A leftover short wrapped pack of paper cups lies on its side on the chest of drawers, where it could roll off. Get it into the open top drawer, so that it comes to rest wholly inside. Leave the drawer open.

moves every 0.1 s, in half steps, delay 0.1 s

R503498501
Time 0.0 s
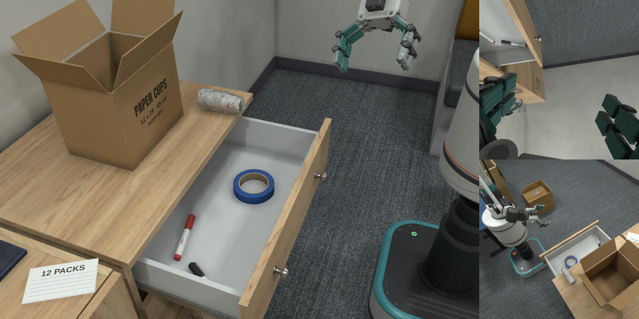C541 R557604443471560426577469444120e641480473

R498500505504496503500
R492502511509492504500
R482506518514486506500
R475510526523480508500
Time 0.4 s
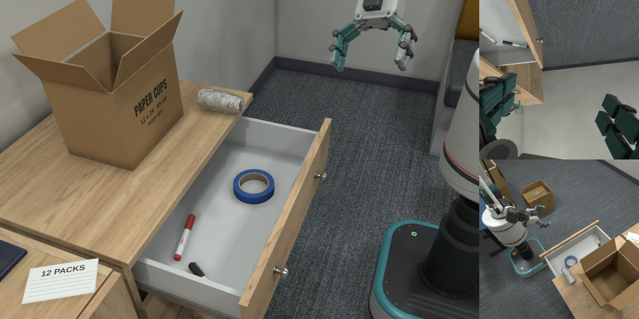C541 R556605444473563428580473446120e640480473

R469510532526478511500
R469512532527478513500
R470512534527478513500
R470512534526476511500
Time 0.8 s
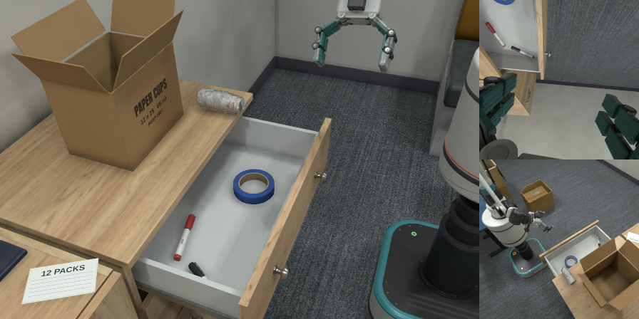C541 R548608451478574437590491458120e638481473

R469512532526476511500
R469512532527478513500
R471510531527478513500
R471510531529478512500
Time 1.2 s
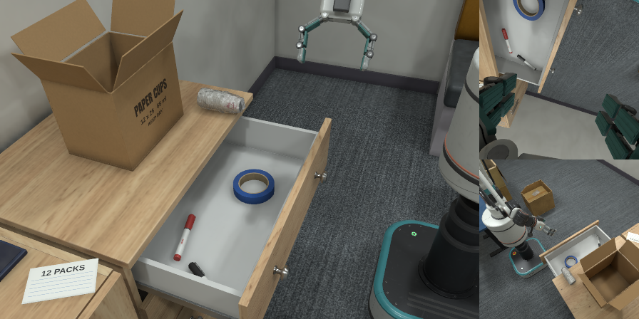C541 R541612458482584449597506475120e634482473

R469512532529478512500
R469512532526478511500
R469512532526478511500
R470512534527476513500
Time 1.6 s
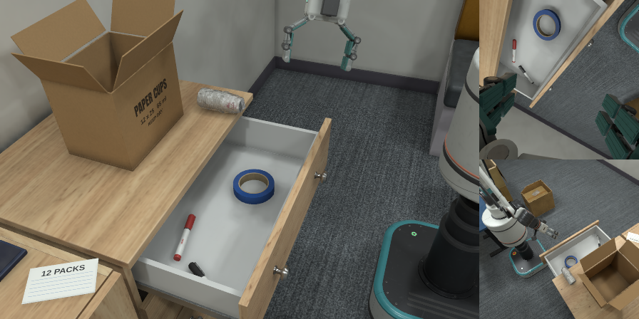C541 R534615464482591462598517493120e630483473

R469512532527476513500
R469512532527478513500
R469512532527478513500
R469512532527478513500
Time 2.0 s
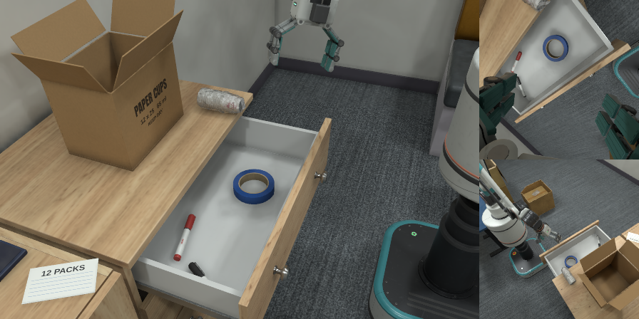C541 R525618472477595480595526519120e626484473

R469514532527478513500
R468514530526478511500
R468512530528476510500
R468512530529476512500
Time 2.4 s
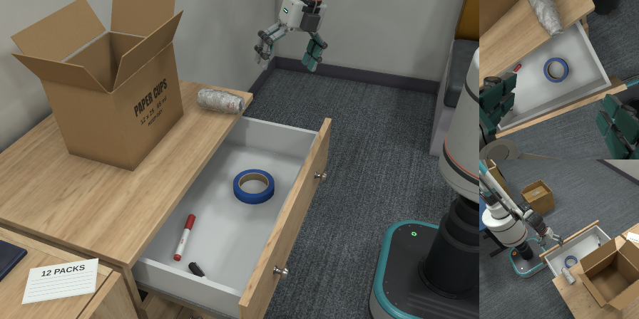C541 R518622479471596495587528541120e621486472

R468514530527478513500
R470516529527478513500
R470516529527478513500
R470516529527478513500
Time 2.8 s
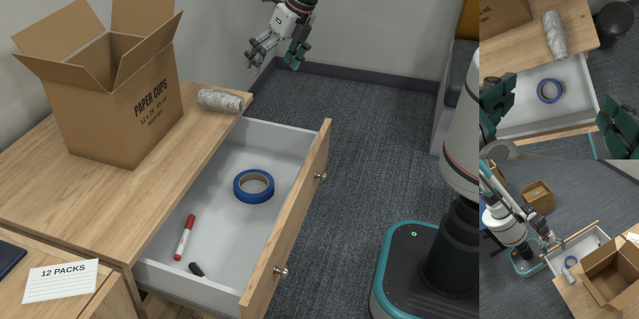C541 R510626485462592509574525562120e615489472

R467516528526476511500
R468516526526476511500
R468518526527478513500
R470520525527478513500
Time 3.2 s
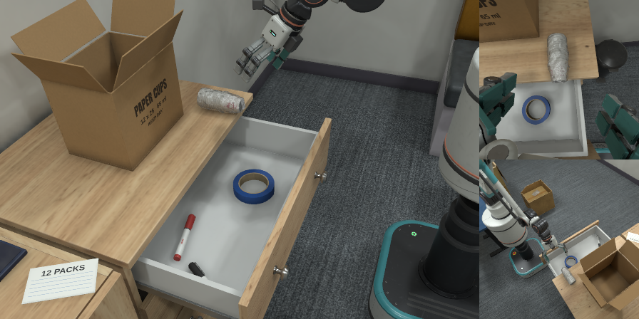C541 R502631491451585519559517579120e608493472

R469522523526478511500
R471522522524478512500
R475520517522480511500
R483514511518486509500
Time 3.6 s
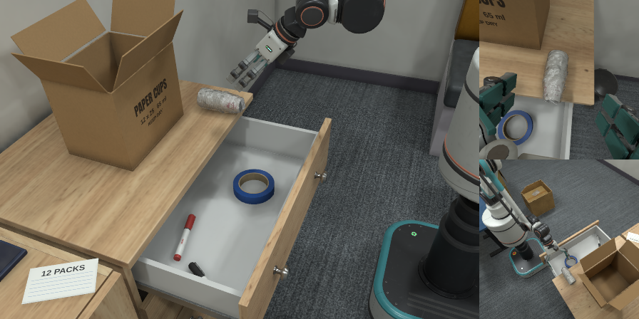C541 R495636496440577525545506589120e599500474

R492508506509492504500
R499502503
R501498502500500500500
R503496501
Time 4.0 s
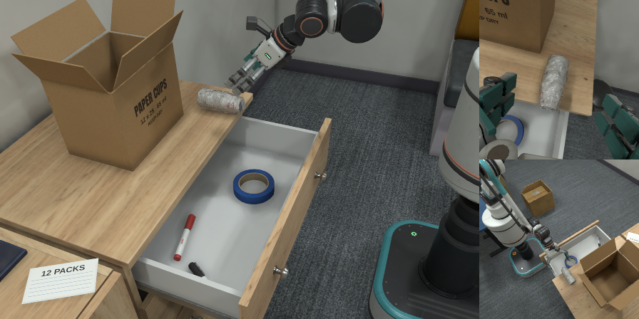C541 R492638497436572526538500593120e594504474

hold
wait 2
R504494503
hold
hold
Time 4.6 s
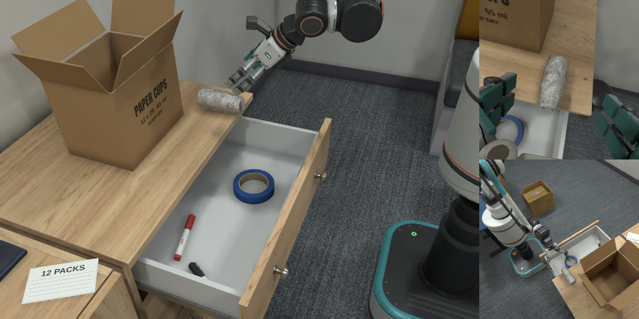C541 R492638497436572526538500593120e595504474

hold
R487510500
R467526502500500500487
R447546510
R440560520500502500468
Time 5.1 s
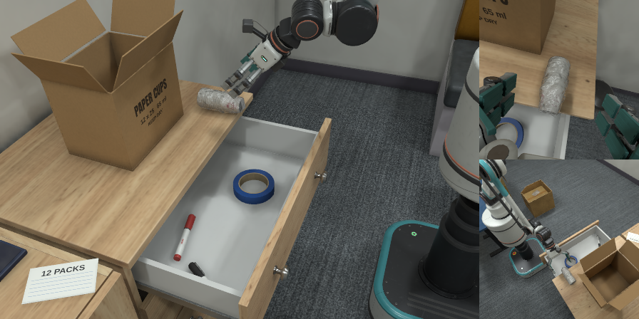C541 R489641497436572526538500593120e591507474

R449556523
R462540518
R477526512
R485518510
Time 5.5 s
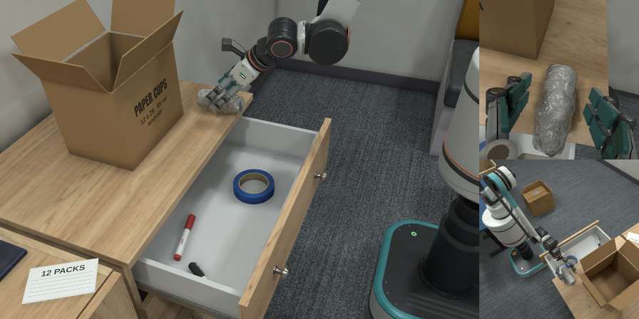C541 R477653501436572527539500592088e580519477

R492508506
hold
hold
R504496498501500502465
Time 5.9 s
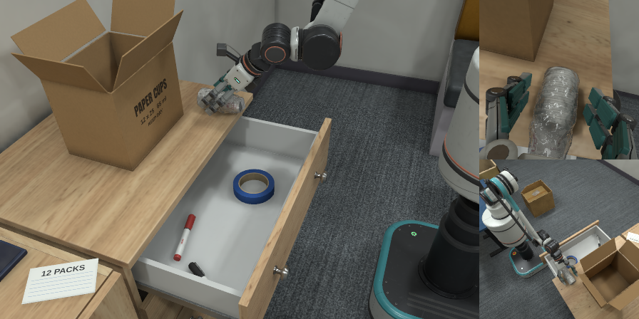C541 R474656503436572527539500592088e578523478

hold
hold
hold
hold
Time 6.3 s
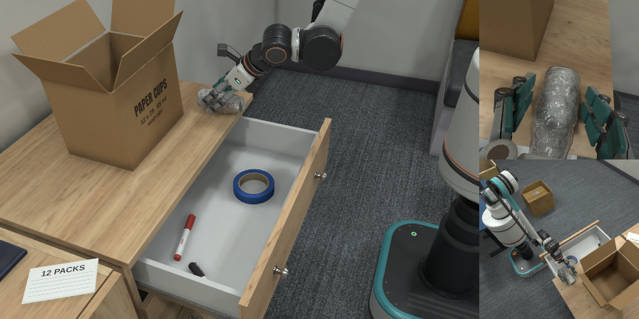C541 R474656502436572527539500592066e578523477

hold
R503490501
R503476501500500500497
R506462499
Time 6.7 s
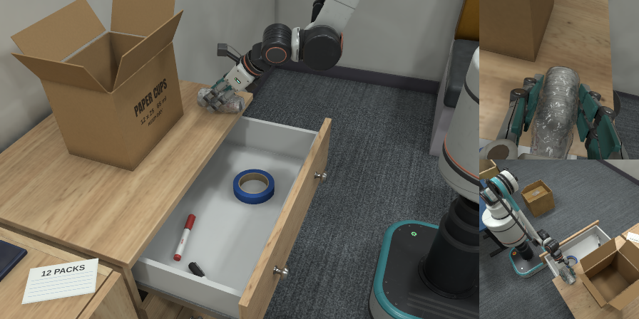C541 R474656502436572527539500592055e578522477

R514450497
R518450495
R517460493
R512476496
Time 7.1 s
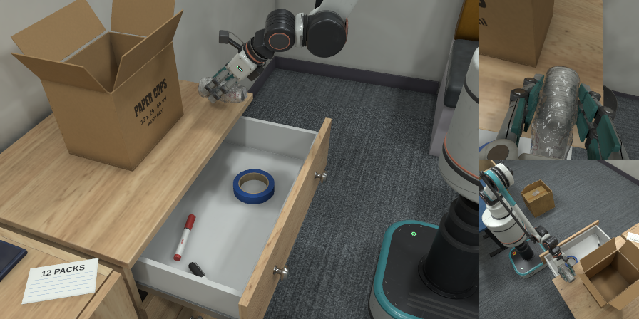C541 R476648502436572527539500592055e584515476

hold
hold
R503496501
hold
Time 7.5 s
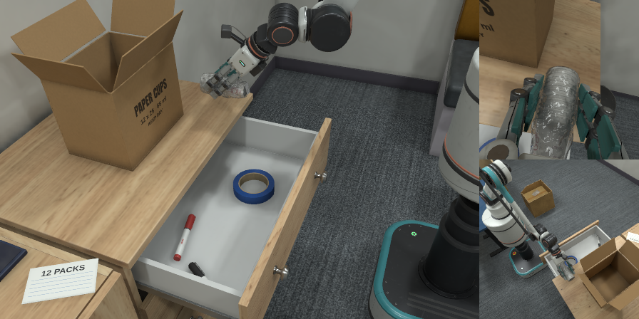C541 R477644501436572527539500592055e586513476

hold
R505496479500492500500
R509496452500484500500
R515496425498478501500
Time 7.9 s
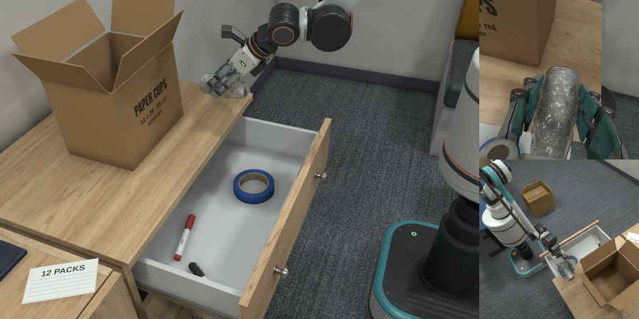C541 R478644499435572526536499593055e586512475

R516498406498470501500
R516502397500468500500
R514506393500466500500
R514512393500466500500
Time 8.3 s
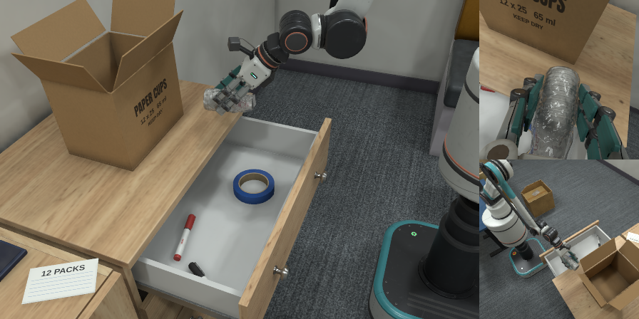C541 R480644482431571514519500598055e587510470

R513518396499466498500
R510528395497466499500
R508536399498466501500
R506544404500466500500
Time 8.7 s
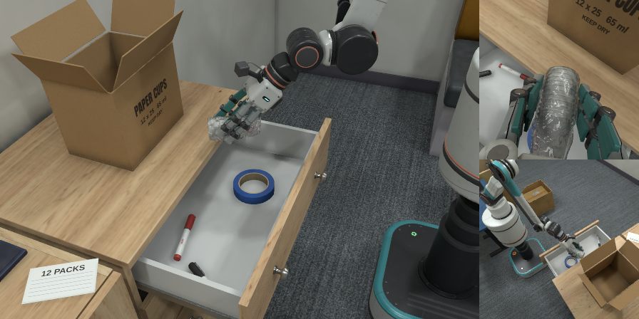C541 R483649455431572494491500600055e585513463

R504554408499466498500
R500564414497466499500
R496572423497466499500
R491578432499466498500
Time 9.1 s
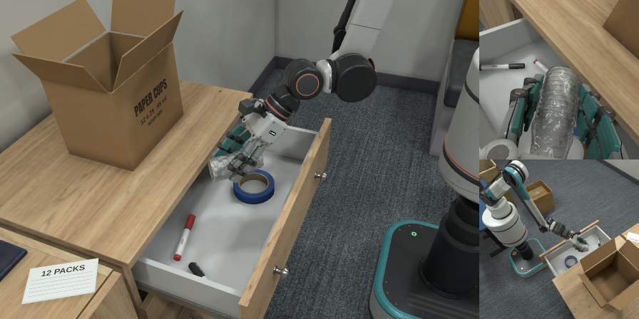C541 R484659437434572479469499595055e577524456

R486584439500468500500
R483590450500480500500
R479588459
R480574470
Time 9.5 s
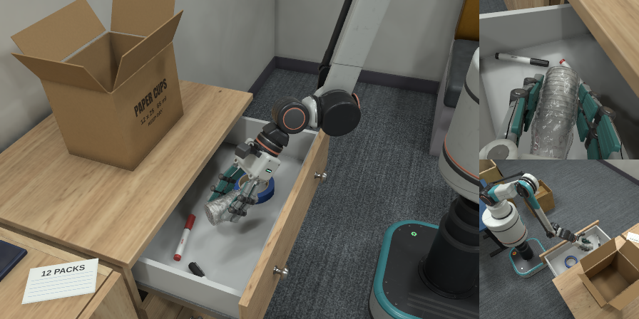C541 R481681421441572463447499585055e568542452

R484554482
R488536490
R492524493
R497512495
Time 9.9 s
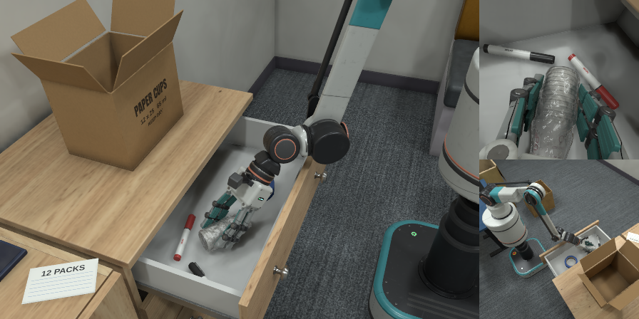C541 R477694416441572463447500585055e564556448

hold
R503496501
hold
R501496502500500500527
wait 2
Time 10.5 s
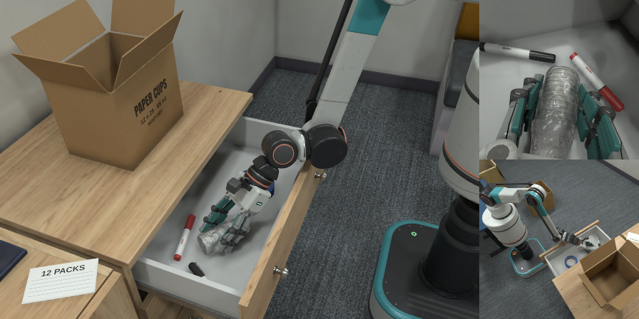C541 R476697415441572463447500585055e564558448

hold
hold
hold
R503494501
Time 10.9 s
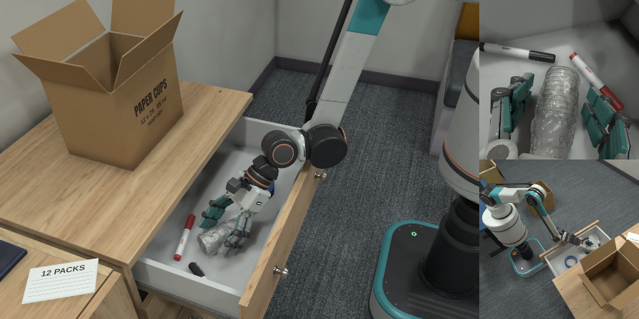C541 R476697415441572463447500585082e564558448

R509478504
R516458510
R526436516
R534420521
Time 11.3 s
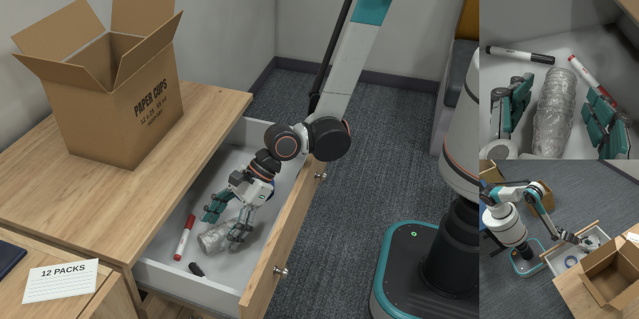C541 R478691416441572463447500585082e565554449

R540412524
R540410524500500500511
R541410526
R541412526498500501529
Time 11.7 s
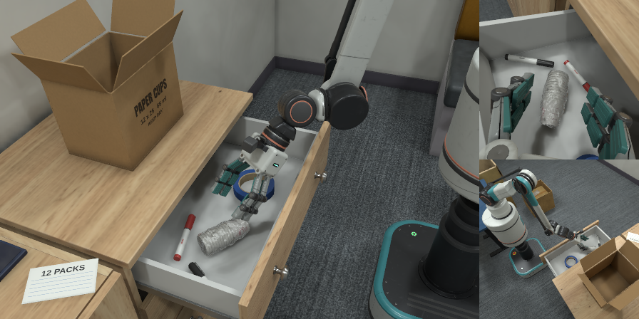C541 R485674421441572463447500585082e572535452

R540412524
R539418522500500500514
R533434519
R524454515
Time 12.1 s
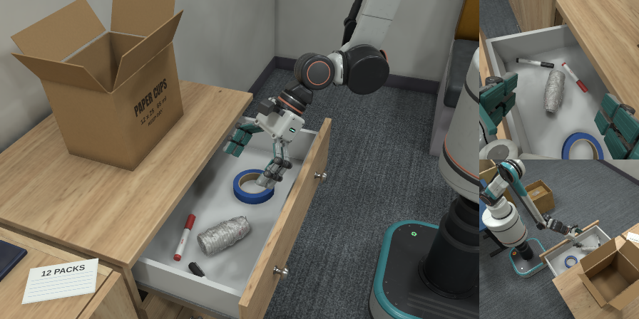C541 R494655426442572463447500585118e583517456

R511476508
hold
hold
hold
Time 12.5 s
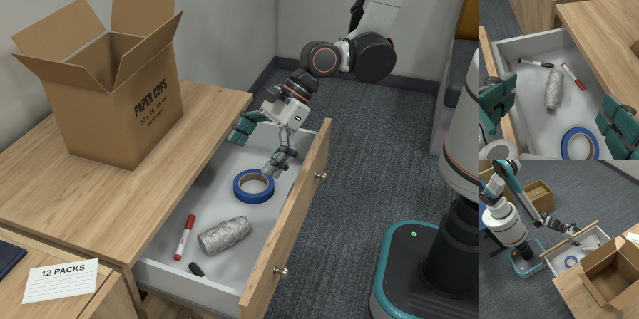C541 R497649428441572463447500585119e587511458

hold
hold
R503496501
hold
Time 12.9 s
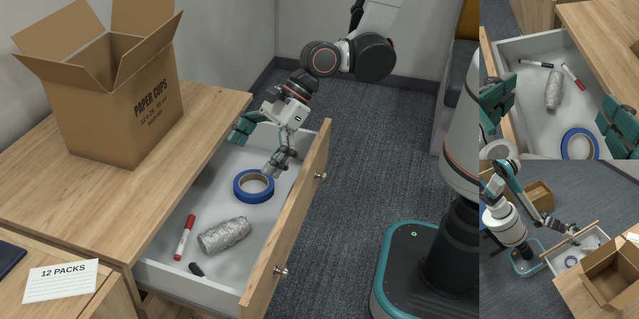C541 R497649428441572463447500585119e587511458

hold
hold
hold
hold
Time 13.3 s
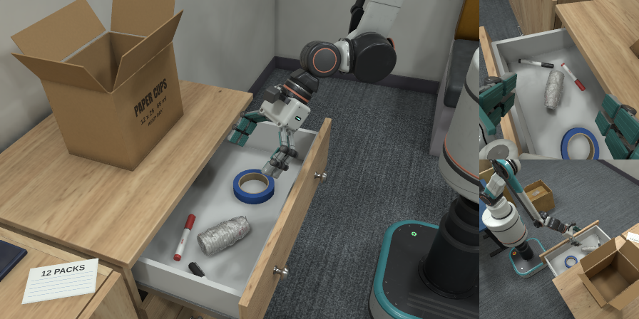C541 R497649428441572463447500585119e587511458

done
